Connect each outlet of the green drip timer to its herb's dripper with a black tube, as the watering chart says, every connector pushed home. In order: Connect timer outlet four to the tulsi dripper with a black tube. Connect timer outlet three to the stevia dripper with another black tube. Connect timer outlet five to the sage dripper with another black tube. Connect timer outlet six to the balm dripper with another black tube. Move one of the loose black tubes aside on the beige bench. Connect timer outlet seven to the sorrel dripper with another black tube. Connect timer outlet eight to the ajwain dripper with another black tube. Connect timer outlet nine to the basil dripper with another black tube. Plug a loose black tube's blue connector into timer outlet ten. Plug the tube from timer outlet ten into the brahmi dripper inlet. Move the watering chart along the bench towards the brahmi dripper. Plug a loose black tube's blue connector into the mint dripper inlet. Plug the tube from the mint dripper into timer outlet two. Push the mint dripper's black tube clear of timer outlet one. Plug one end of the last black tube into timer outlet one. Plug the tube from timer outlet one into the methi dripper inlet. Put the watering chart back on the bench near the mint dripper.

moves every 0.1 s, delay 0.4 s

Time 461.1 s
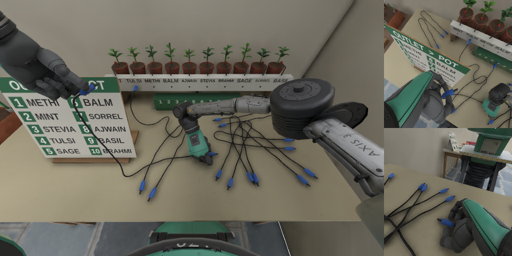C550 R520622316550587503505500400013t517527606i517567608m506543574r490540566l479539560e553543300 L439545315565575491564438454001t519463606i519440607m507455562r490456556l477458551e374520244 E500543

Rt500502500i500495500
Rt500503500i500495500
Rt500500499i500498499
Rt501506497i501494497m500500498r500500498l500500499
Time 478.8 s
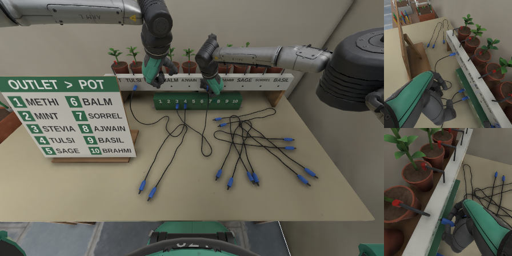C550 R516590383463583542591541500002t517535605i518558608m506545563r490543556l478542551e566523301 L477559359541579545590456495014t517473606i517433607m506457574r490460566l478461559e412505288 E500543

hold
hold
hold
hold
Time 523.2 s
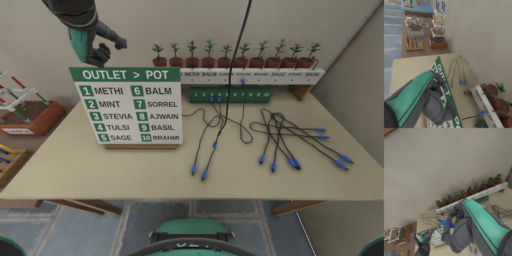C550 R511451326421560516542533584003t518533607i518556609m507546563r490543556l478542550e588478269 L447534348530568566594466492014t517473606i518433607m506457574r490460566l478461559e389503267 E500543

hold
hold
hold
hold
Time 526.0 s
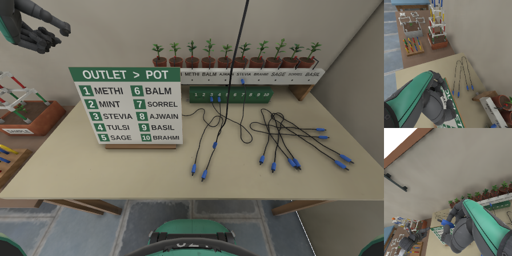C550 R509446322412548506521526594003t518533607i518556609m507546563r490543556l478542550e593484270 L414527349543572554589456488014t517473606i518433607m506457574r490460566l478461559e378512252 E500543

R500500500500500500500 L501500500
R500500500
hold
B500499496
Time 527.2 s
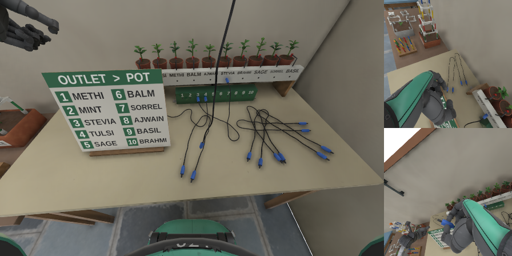C550 R509446322412546505518525595003t518533607i518556609m507546563r490543556l478542550e592485272 L410526349544572553589455488014t517473606i518433607m506457574r490460566l478461559e376513247 E500543

B505477441
B504482452
B503487467
B502494484
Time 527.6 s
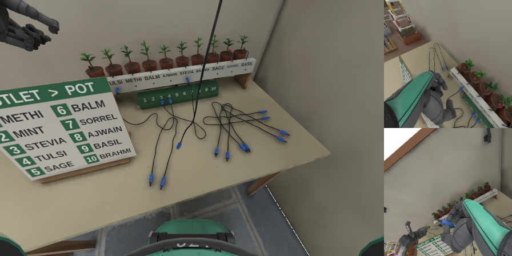C550 R509446322411546505518525595003t518533607i518556609m507546563r490543556l478542550e591485272 L410526349544572553589455488014t517473606i518433607m506457574r490460566l478461559e375513247 E500543

hold
hold
hold
hold
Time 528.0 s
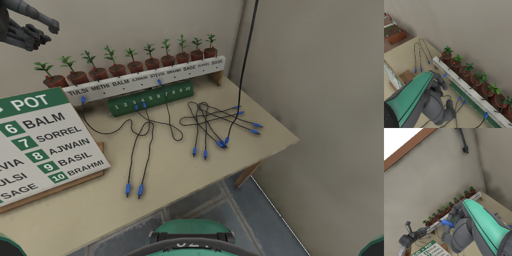C550 R509446322411546505518526595003t518533607i518556609m507546563r490543556l478542550e593485271 L410526349543573553589456488014t517473606i518433607m506457574r490460566l478461559e376513249 E500543

hold
hold
hold
hold
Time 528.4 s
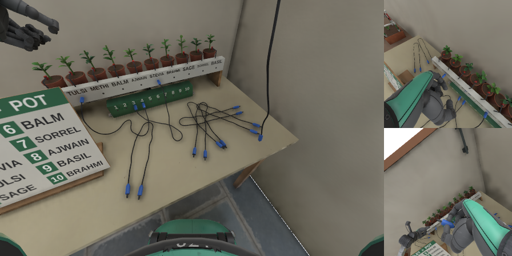C550 R509446322411546505518525595003t518533607i518556609m507546563r490543556l478542550e595485270 L410526349544572553589455488014t517473606i518433607m506457574r490460566l478461559e378513250 E500543

R496500499 L498500500
R494500499 L498500500
R491499499 L496499500
R488499499500499501500 L495499500
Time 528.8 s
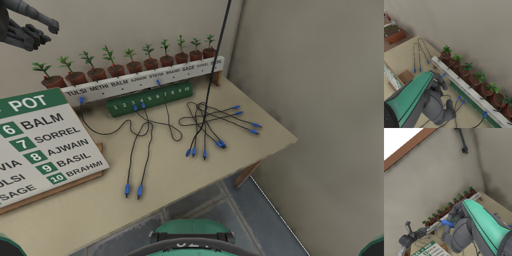C550 R509446322411546505518525595003t518533607i518556609m507546563r490543556l478542550e594485270 L410526349544572553589455488014t517473606i518433607m506457574r490460566l478461559e377513250 E500543

R484499498501499501500 L493500500499500499500
R481499497501499501500 L491500500499501499500
R478498497501498501500 L490500500
R475498497501498502500 L489500500500501499500
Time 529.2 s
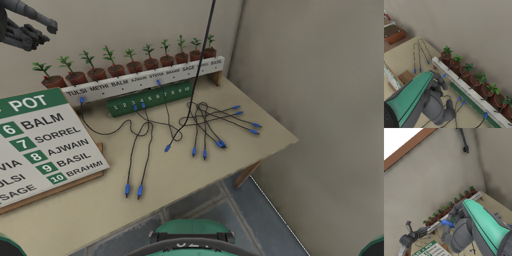C550 R506446322411546505518525595003t518533607i518556609m507546563r490543556l478542550e593484271 L409526350544572553589455488014t517473606i518433607m506457574r490460566l478461559e377513250 E500543

R471498496501498502500 L488500500
R468499496502498502500 L486499500499501498500
R465498495502497503500 L484499500
R462498495502497503500 L483500500499501498500
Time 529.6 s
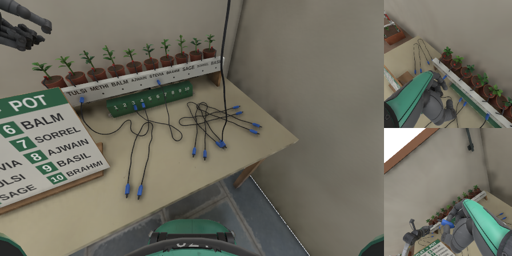C550 R497445321411545503515524596003t518533607i518556609m507546563r490543556l478542550e589483272 L406526350545572552588454487014t517473606i518433607m506457574r490460566l478461559e376514249 E500543

R458498495502497504500 L482500500499501498500
R455498494502497504500 L481500500498501498500
R452499494502497504500t501514493i503486491e473492502 L479500500498501498500
R451499493502497504500t502516491i504484489 L478501501499501498500
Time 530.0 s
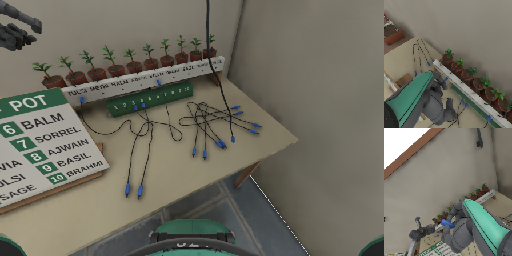C550 R483445319409541501511523597003t518533607i518556609m507546563r490543556l478542550e583480275 L400526350547572551587452487014t517473606i518433607m506457574r490460566l478461559e376515248 E500543

R455500494502497504500t502518489i504482487 L479501500499501499500
R461500495502497504500t502520488i505481485 L481500500499502499500
R469502497502497504500t502522486i505479483 L483500500499502499500
R475503499501497503500t503524484i506477481 L485500500499501499500
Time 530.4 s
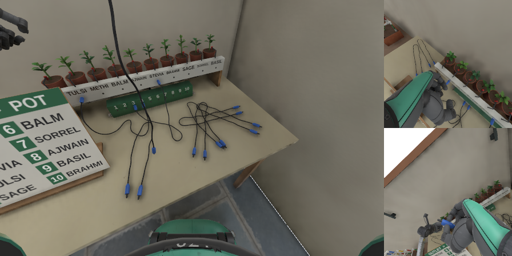C550 R464444316407537498506520598003t518533607i518556609m507546563r490543556l478542550e572477276 L391526350551572548585449486014t517473606i518433607m506457574r490460566l478461559e375516247 E500543

R481505500501497502500t502523486i505479483 L486500499499501499500
R486506500501497502500t501518490i504482487m500500499r500501499l501501500 L488500499499501499500
R493508502t500514493i503486491l500501499 L489500500
R499509503500498501500t501512494i503487492 L491500500499501500500
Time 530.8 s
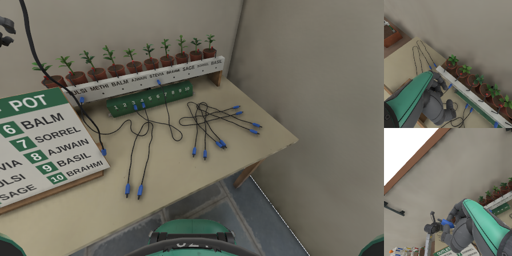C550 R448444314405532494500517598002t519534607i518556609m507546563r490543556l478542550e561476277 L383526350553571546584447485014t517473606i518433607m506457574r490460566l478461559e375517247 E500543

R506510504500498500500l501500500 L493501500
R512511506500498499500t501512494m500500501 L494501500
R519512507 L496500500499500500500
R525514508500499498500 L498500499
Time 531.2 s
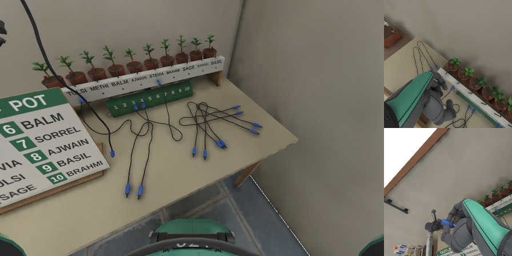C550 R443447315405530491496517599003t519534607i518556609m507546562r490544555l478542550e558477279 L378527349555571544583446485014t517473606i518433607m506457574r490460566l478461559e375517247 E500543

R532515509499499498500 L500500500499501501500
R538516510499499497500t501515492i504485490r500500501 L501500500
R543517511499499497500t501513493i503486491 L502500500
R546518512499499496500t501516492i504484489e536517499 L504501499500500501500
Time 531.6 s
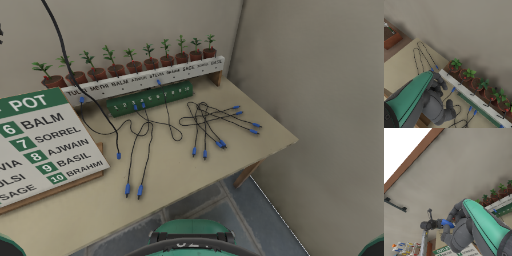C550 R448452317406531489494517598003t519534607i518556609m507546562r490544555l478542550e563481282 L376527349555572542582445485014t517473606i518433607m506457574r490460566l478461559e376517248 E500543

R547519513499499496500t501518490i504482487e536518496 L504501499499501502500
R547520513499499496500t502520488i505481485 L504500500
R547521513499499496500t502522486i505479483 L504500500
R546521513t502524484i506477481 L504500500500500501500
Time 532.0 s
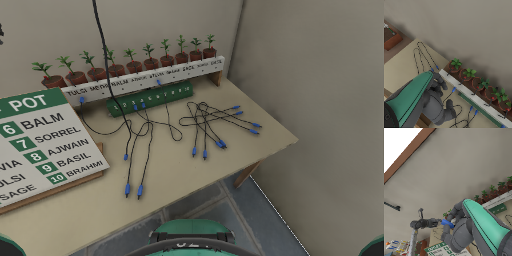C550 R465460322407534488494518598003t519534607i518556609m507546563r490544556l478542550e576487284 L376527349555573542583446484014t517473606i518433607m506457574r490460566l478461559e376516248 E500543

R545523512499499497500 L503500500
R544524511499499496500 L503500499499501501500
R543525511 L503500499499501501500
R542527512500500497500e526520484 L503501500
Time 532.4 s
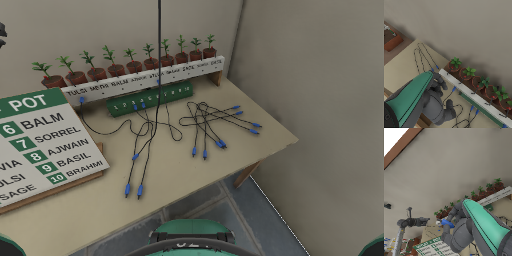C550 R485469327409539486494520598002t519534607i518556609m507546563r490544556l478542550e591496282 L378528349554574540584448484014t517473606i518433607m506457574r490460566l478461559e376516248 E500543

R541529512499500497500t502522486i505478483 L503501500500500501500e500497499
R539530511499500497500t502520488i505480485 L503500500
R537532510499500497500t501518490i504482487r500500499 L503499500500500501500
R536535509499500497500t501516491i504484488 L503501500
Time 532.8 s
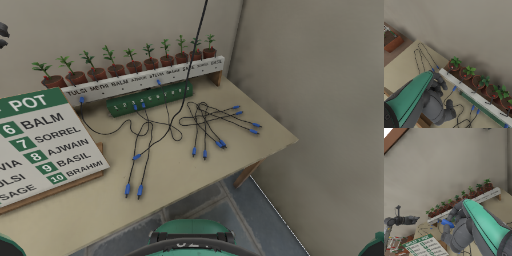C550 R503480332411542485493521598002t519534607i518556609m507546563r490544556l478542550e603506278 L379528349553575539584449484014t517473606i518433607m506457574r490460566l478461559e376516248 E500543

R534536510499499497500t500513493i503486490m500500499 L502501500
R532537509500499497500t500512494i503487491 L502500500499501501500
R529537508500500497500t500513493i503486490
R526536507499500498500t501516492i504484489m500500501 L501500499
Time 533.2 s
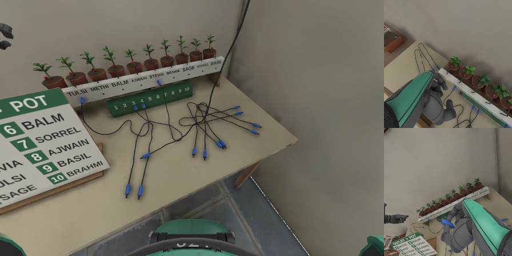C550 R519494336412546484494523597002t519534607i518556609m507546563r490544556l478542550e612514271 L380529349552576539585450484014t517473606i518433607m506457574r490460566l478461559e376516249 E500543

R523534507499500498500t501515492 L501500499
R521532506499500498500t501512494i503487491 L501500500
R518530505499500498500t501514492i504485489 L501500500
R516528505500500498500t500514493i503486490m500500499 L501500500
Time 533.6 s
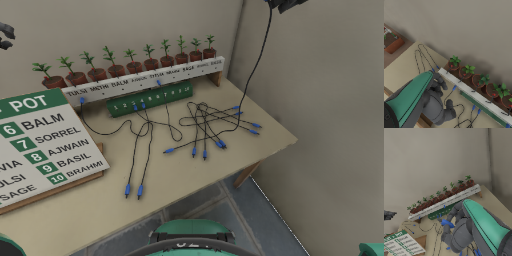C550 R533510340414549483494524597003t519534607i519556609m507546562r490544555l478542550e619522264 L381529349552577538585451484014t517473606i518433607m506457574r490460566l478461559e376515249 E500543

R514526505500500498500t500512494i503487491 L501500500
R512524504
R510522503 L501500500500500501500
R508519502499501499500
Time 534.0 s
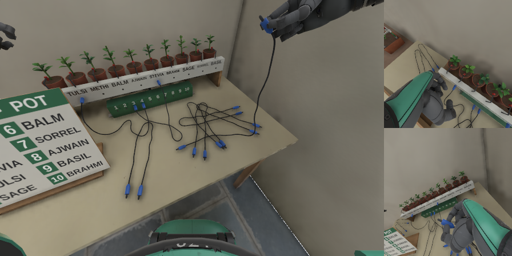C550 R541523342415550482494525597003t519534607i518556609m507546563r490544555l478542550e622527259 L382529349552577538585451484014t517473606i518433607m506457574r490460566l478461559e376516249 E500543

R506516501
R504513501500500499500
R503509501
R503506501
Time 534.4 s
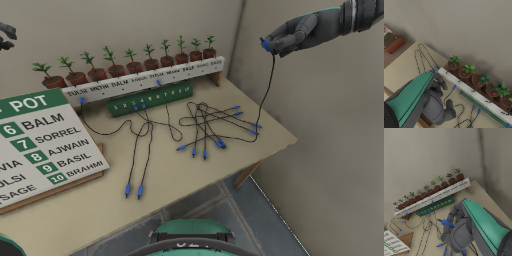C550 R546533343416551482495525597003t519534607i518556609m507546562r490544555l478542550e623529256 L382529349551577538586451484014t517473606i518433607m506457574r490460566l478461559e376516249 E500543

hold
hold
hold
R499500499 L507501500499499499500
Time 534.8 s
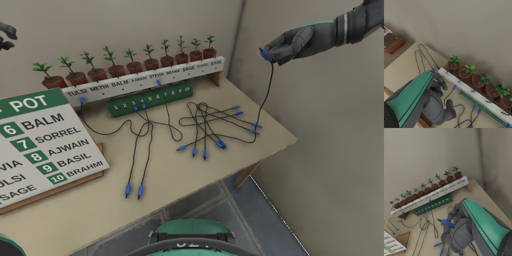C550 R548538344417552482495526596003t519534607i518556609m507546562r490544555l478542550e624530254 L382529349551577538586451484014t517473606i518433607m506457574r490460566l478461559e376516249 E500543

R498500499 L517503500498497499500
R497499499500499499500 L530506500497492498500
R497499498 L540508501496488498500
R497499498501498499500 L543509501496485498500
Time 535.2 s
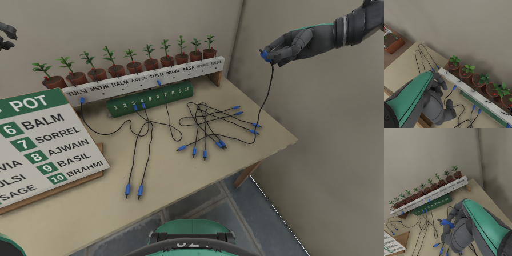C550 R548539344417552482495526596003t519534607i518556609m507546562r490544555l478542550e624531254 L382529349551577538586451484014t517473606i518433607m506457574r490460566l478461559e376516249 E500543

R497499498501498499500 L540509500496483498500
R496499498500498499500 L536508499496482498500e509488513
R496499498500498499500e499496503 L534508499497482498500
R497499499 L532507498497482498500
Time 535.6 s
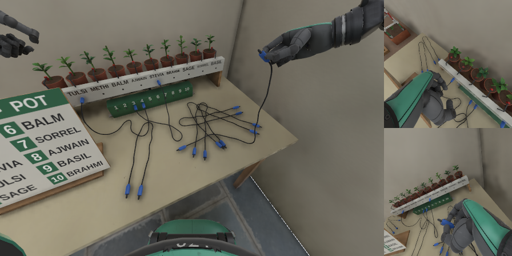C550 R547539343417553481494526596003t519534607i518556609m507546562r490544555l478542550e624530254 L395532350548578541586448497014t517473606i518433607m506457574r490460566l478461559e377515251 E500543

R497498499501499499500 L532507499497482498500
R497499498501498498500 L532507499498482498500
R497499498 L532507499498482499500
R497499498501498499500 L532508498498482499500
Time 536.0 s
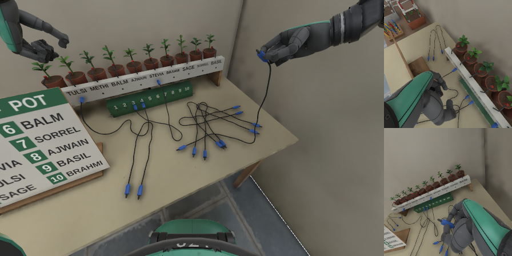C550 R545538342419554479492525596003t519534607i518556609m507546562r490544555l478542550e623530255 L410535350538578549582447522014t517473606i518433607m506457574r490460566l478461559e380510257 E500543

R496499498 L534509498498482499500
R496499498500499499500 L537509499498483499500
R496499498500499499500 L538509499498484500500
R497499499500499499500 L531508499498488501500e521491517
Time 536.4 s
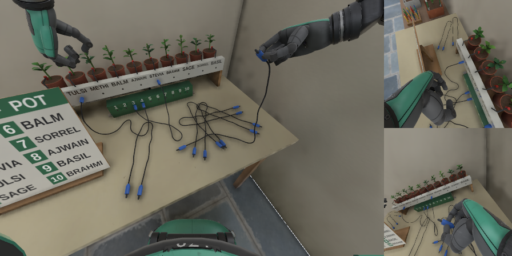C550 R544538342420556478490524596003t519534607i518556609m507546562r490544555l478542550e623529256 L423539350526580555572446544014t517473606i518433607m506457574r490460566l478461559e386506265 E500543

R498499499 L522506499499492501500
L510502499
L503501499
hold
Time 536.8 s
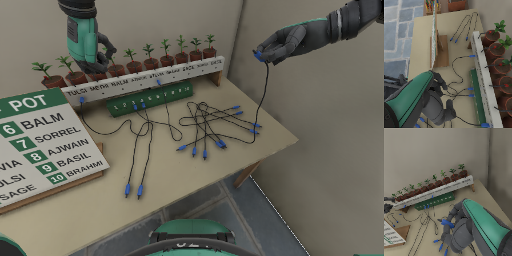C550 R543538341422557476488524596003t519534607i518556609m507546562r490544555l478542550e623529257 L438543349512581558559447562014t517473606i517433607m506457574r490460566l478461559e395503274 E500543

hold
B500499500
B504492500
B510480500
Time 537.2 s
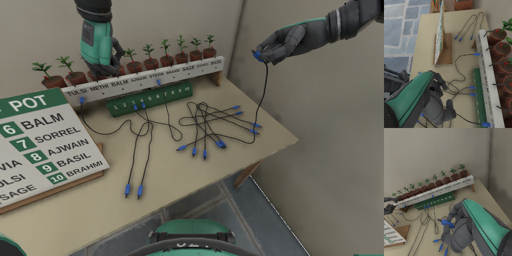C550 R542538341422558476488524596003t519534607i518556609m507546562r490544555l478542550e623529257 L442544349509581558556448565014t517473606i518433607m506457574r490460566l478461559e399502277 E500543

B513471500
B512472499
L504499501 B508483499
hold
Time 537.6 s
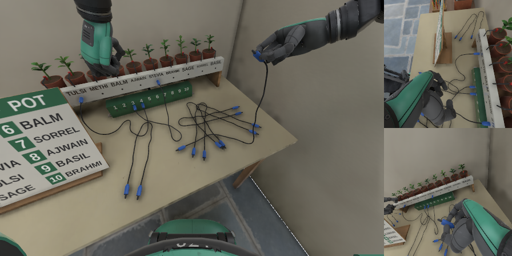C550 R542537341422558476488524596003t519534607i518556609m507546562r490544555l478542550e623529257 L442544350509581558556448565014t517473606i518433607m506457574r490460566l478461559e399502278 E500543

hold
hold
hold
hold
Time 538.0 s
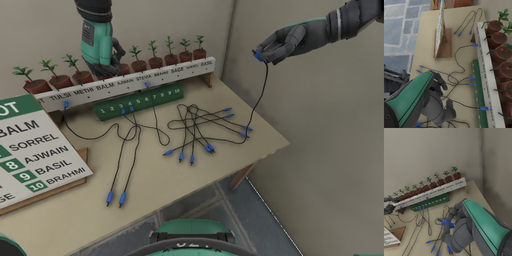C550 R542539341421557476488525596003t519534607i518556609m507546562r490544555l478542550e620529256 L441544349508582557557449565014t517473606i518433607m506457574r490460566l478461559e396502276 E500543

hold
hold
hold
hold
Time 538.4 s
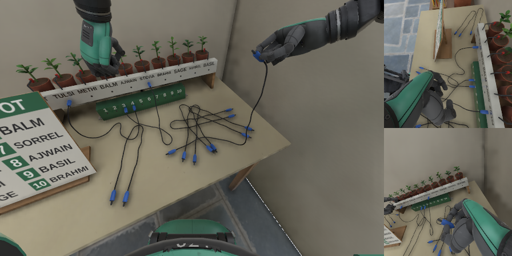C550 R542538341422558476488524596003t519534607i518556609m507546562r490544555l478542550e623529257 L442544349509581558556448565014t517473606i518433607m506457574r490460566l478461559e399502277 E500543

hold
hold
hold
hold
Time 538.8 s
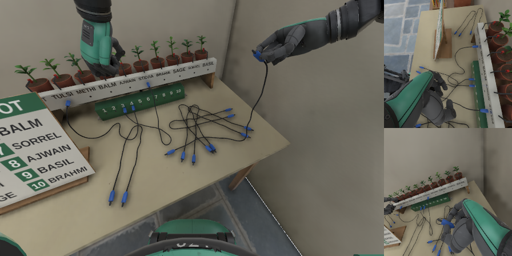C550 R542538341422558476488524596003t519534607i518556609m507546562r490544555l478542550e623529257 L442544349509581558556448565014t517473606i518433607m506457574r490460566l478461559e399502277 E500543

L503506497500499500500
L508514494499497500500
L516525488497492500500
L523532484496488501500
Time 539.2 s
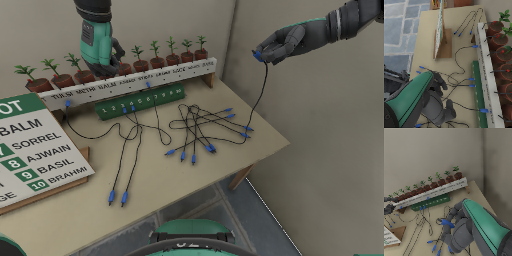C550 R542538341422557476488524596003t519534607i518556609m507546562r490544555l478542550e622529257 L442544349509581558556448565014t517473606i518433607m506457574r490460566l478461559e399502277 E500543

L527532483495485503500
L527529483495483503500
L524525485494482503500
L522522486494482503500
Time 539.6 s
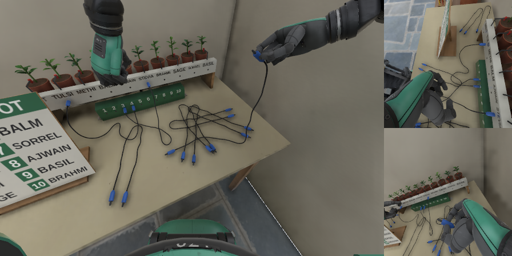C550 R542538341422558476488524596003t519534607i518556609m507546562r490544555l478542550e623529257 L446552346504583556551450570014t517473606i518433607m506457574r490460566l478461559e400503279 E500543

R500500500500500499500 L521520488494482504500
L521519489493483504500
L520518489493483503500e525506513
L519518489493483503500
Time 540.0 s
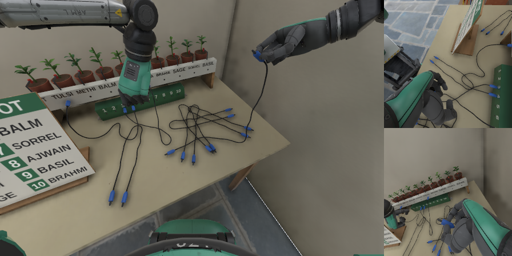C550 R542538341422558476488524596003t519534607i518556609m507546562r490544555l478542550e623529257 L456564339487587548533458584014t517473606i518433607m506457574r490460566l478461559e408506286 E500543

L519518490493483503500
L518519491493483503500
L518521492493483503500
L517522492492483503500
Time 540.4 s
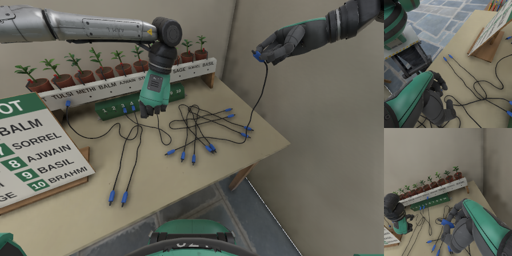C550 R542538341422558476489524596003t519534607i518556609m507546562r490544555l478542550e622529257 L465572334471589534512468594014t517473606i518433607m506457574r490460566l478461559e419509293 E500543

R500500499501499499500 L517524492491483502500
L517527492491483502500
R499499500 L517533492491484502500
L516537493491485502500
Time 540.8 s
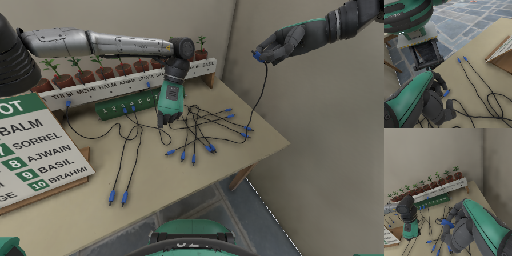C550 R542538341422558476489524596003t519534607i518556609m507546562r490544555l478542550e623529257 L472581330460590516489478597014t517473606i518433607m506457574r490460566l478461559e428515297 E500543

L515542495491486502500
L513544496492488502500
R500500499 L509536497494492501500
L505524498497496501500
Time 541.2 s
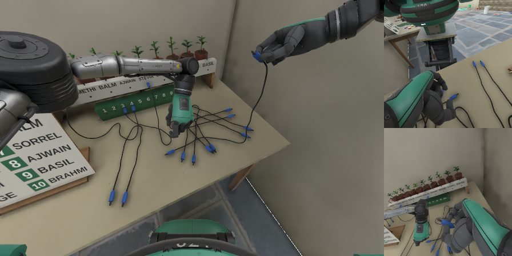C550 R542538341423559476488524596003t519534607i518556609m507546562r490544555l478542550e622529257 L479593326456590493466491594014t517473606i518433607m506456574r490460566l478461559e436525300 E500543

L502511499
hold
hold
hold
